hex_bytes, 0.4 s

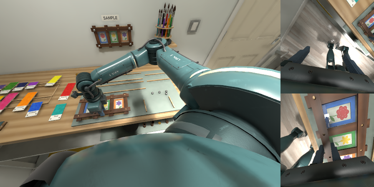R -205 442 267, 0 100 0, -17 0 98, 23. L -387 219 -9, 0 100 0, 76 0 64, 110. Base. Head -40 48. Camera 1348, 0 74 67, 100 0 0

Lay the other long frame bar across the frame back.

7FF80083580A7FC803B28800800800800800800000800800800800800
